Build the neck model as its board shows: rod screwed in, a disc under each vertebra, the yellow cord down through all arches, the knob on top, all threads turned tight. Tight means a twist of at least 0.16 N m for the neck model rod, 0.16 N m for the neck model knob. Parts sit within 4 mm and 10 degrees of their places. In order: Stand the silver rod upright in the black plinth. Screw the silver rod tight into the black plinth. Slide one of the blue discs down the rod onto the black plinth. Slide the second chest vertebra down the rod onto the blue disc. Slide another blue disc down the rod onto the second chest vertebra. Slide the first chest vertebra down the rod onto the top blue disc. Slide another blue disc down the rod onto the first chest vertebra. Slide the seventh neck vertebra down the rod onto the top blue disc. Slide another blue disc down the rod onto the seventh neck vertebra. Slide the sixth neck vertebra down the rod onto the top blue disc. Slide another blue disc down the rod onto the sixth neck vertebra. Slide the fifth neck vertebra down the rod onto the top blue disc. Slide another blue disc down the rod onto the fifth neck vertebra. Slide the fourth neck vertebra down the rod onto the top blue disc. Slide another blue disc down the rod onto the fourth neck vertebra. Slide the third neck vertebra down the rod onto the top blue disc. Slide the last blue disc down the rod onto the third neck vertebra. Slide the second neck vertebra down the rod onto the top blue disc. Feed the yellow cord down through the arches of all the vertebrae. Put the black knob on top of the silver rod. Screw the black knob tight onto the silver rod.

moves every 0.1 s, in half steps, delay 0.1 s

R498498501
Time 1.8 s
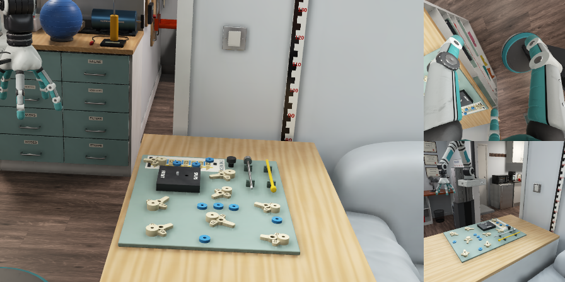C521 R386621618500600500477500597158t500410647i585472647m553573647r447573647l415472647e345491682

E509503
E533509
E566519
E599528
E622535
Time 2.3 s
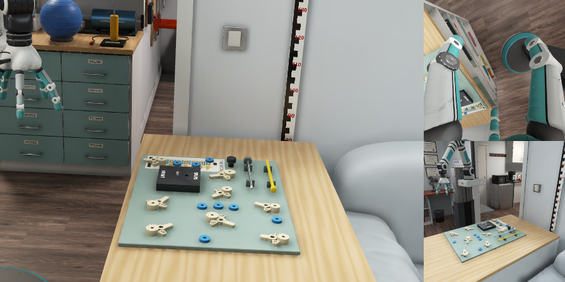C521 R386621618500600500477500597158t500410647i585472647m553573647r447573647l415472647e345491682

E632538
E626536
E605530
E571520
hold
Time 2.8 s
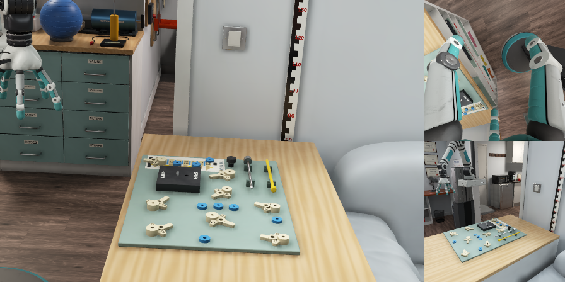C521 R386621618500600500477500597158t500410647i585472647m553573647r447573647l415472647e345491682

hold
hold
hold
hold
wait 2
B501497499
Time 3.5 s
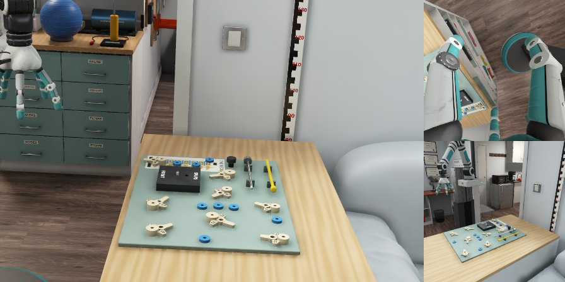C521 R386621618500600500477500597158t500410647i585472647m553573647r447573647l415472647e345491682

B505491496
B510481493
R505502497 B515471489
B519463486
B522456483
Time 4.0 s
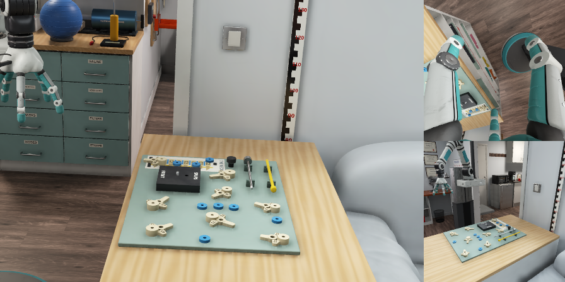C521 R392621606500600500480500598158t500410647i585472647m553573647r447573647l415472647e352491671

B525449481
B527444479
B529441478
B530440477
B530439477
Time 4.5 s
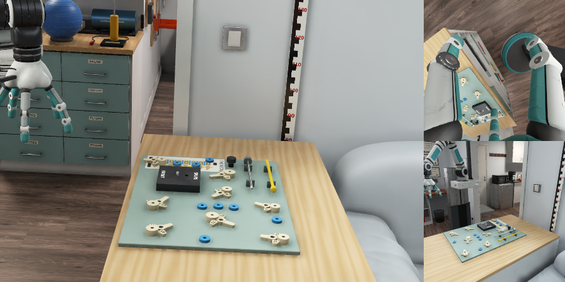C521 R404621573500600500488500599158t500410647i585472647m553573647r447573647l415472647e370491642

B529440477
B528443478
B526448480
B524454482
B520461485
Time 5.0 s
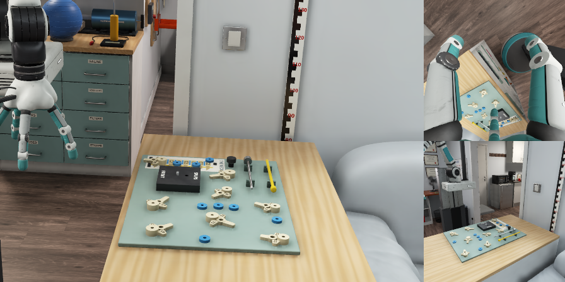C521 R414621540500600500496500600158t500410647i585472647m553573647r447573647l415472647e385491612

B516468488
B511477491
B507486494
hold
hold
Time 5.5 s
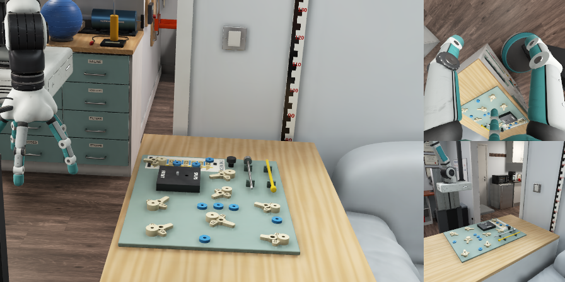C521 R417621528500600500499500600158t500410647i585472647m553573647r447573647l415472647e390491601

hold
hold
hold
hold
hold
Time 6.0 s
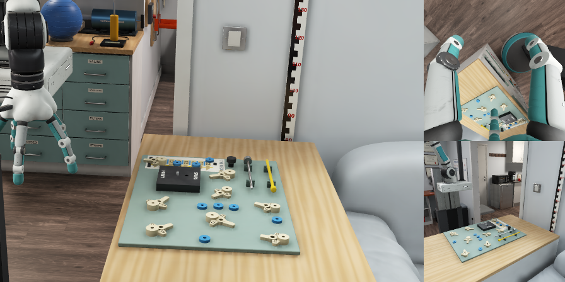C521 R417621528500600500499500600158t500410647i585472647m553573647r447573647l415472647e390491600

hold
R508502512500506500500t500501500i499500500l501500500
R520508524502516500500t500504500i496501500m498497500r502497500l504501500
R539516543506528500500t500507500i493502500m496494500r504494500l507502500
R555524559508540500500t500510500i491503500m494492500r506492500l509503500
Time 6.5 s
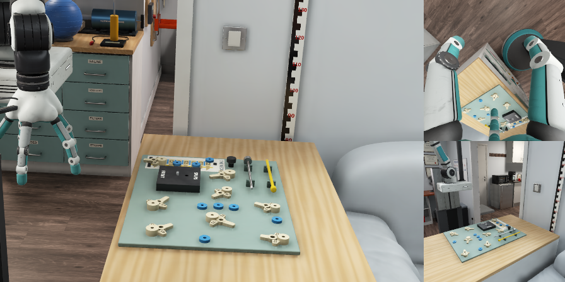C521 R421623533500600502510498599156t500414647i581473647m551570647r449570647l419473647e392491601

R565528571508548502500t500510500i490503500m494491500r506491500l510503500
R569530577510552504500t500509500i490504500m494491500r506491500l510504500
R573530579510554504500t500506500i490504500m494491500r506491500l510504500
R573532579510554504500t500505500i490504500m493491500r507491500l510504500
R573532579510554504500t500505500i490503500m493491500r507491500l510503500
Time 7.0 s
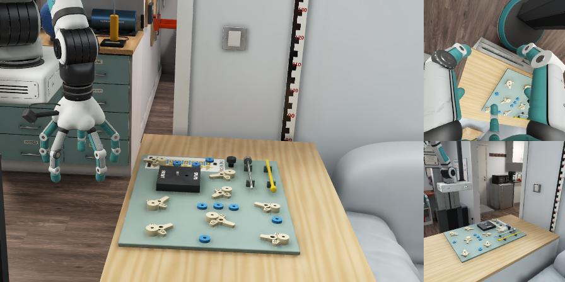C521 R440631554499599510555492583126t500427647i566479647m541556647r459556647l434479647e401493602

R571530577510554506500t500506500i490503500m493491500r507491500l510503500
R571530577510554506500t500507500i489503500m493491500r507491500l511503500
R573532577510554506500t500508500i489503500m493491500r507491500l511503500
R571532579510554508500t500509500i489503500m493491500r507491500l511503500
R571530579510554510500t500509500i489504500m493490500r507491500l511504500
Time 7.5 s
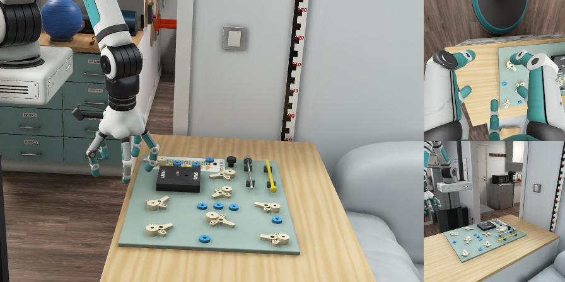C521 R460640575499598519589492545097t500438647i551483647m531543647r469543647l449483647e414498603

R571530577510554510500t500509500i489504500m493490500r507490500l511504500
R573532577510552510500t500509500i489504500m493490500r507490500l511504500
R573532577510552512500t500510500i488504500m493490500r507490500l512504500
R573530577510554512500t500511500i488504500m493490500r507490500l512504500
R571530577510554512500t500511500i488504500m493490500r507490500l512504500
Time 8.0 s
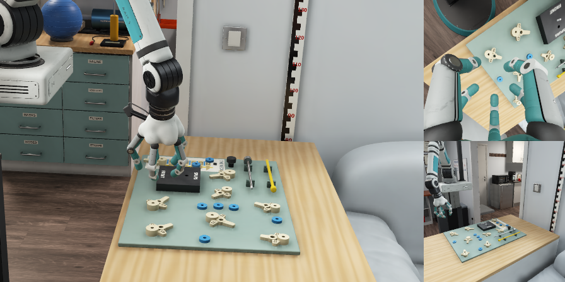C521 R480649596499596528600502497064t500452647i535489647m521529647r479530647l465489647e429505607

R571530577510552514500t500511499i489504499l511504499
R571530577512552516500t500511499i494502499m496495499r504495499l506502499
R573532575512552516500t500511499i495501499m497496499r503496499l505501499
R573532575510552516500t500512500
R573530575510550518500t500501500i497501499m498497499r502497499l503501499
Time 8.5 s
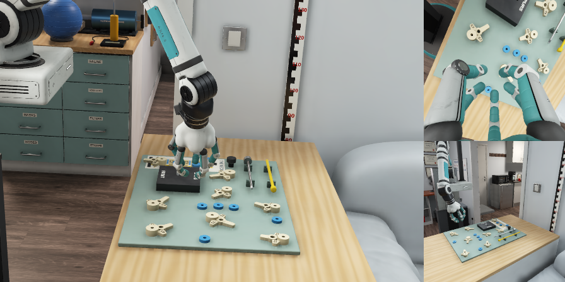C521 R499658618499593536585520452039t500470646i524492646m515521646r485521646l476492646e443517613

R571530577510550520500t500502499i492503497m495493497r505493497l508503497
R573530577510550520500t500501500i500500501m500500501r500500501l500500501
R573530575510550520500t500504500m501501501r499501501
R573530575510550520500t500503501
R573532575512550522500t500501500i499500500m500500499r500499500l501500500
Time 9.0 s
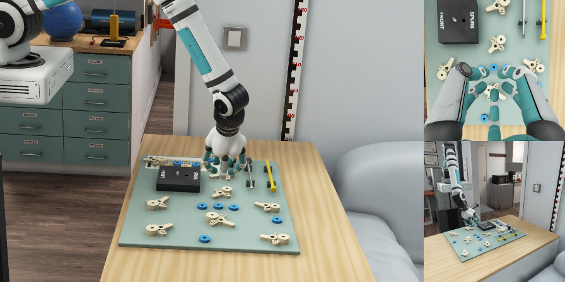C521 R517666637499590544554537424034t500473646i523493647m514519646r486519646l477492647e453528620

R573532575512550524500t500504499i493502497m496494497r504494497l507502497
R571532575510548524500t500502500i501500500m501501500r500501500l499500500
R567536575508544522500
R551548567508534516500
R531554556506522510500m501502501
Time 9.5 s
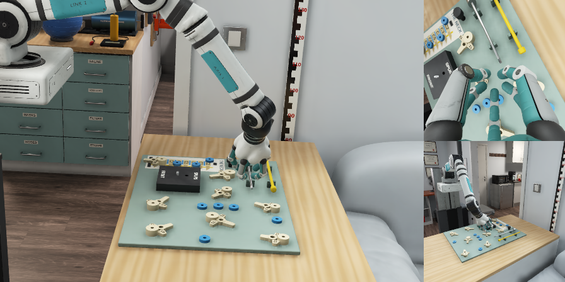C521 R537677660499586552506552415032t500475646i523493646m514520646r486520646l477492646e464552630

R515546538504510504500
R506530522502504500500
R500514508
hold
hold
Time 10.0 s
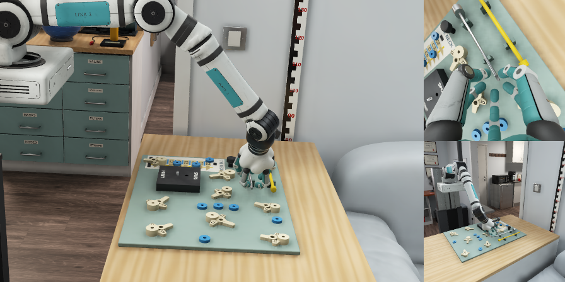C521 R539685667500585553500553415034t500475646i524492647m515520647r486520646l476492647e466561633

hold
hold
R496498496
R496496496
hold
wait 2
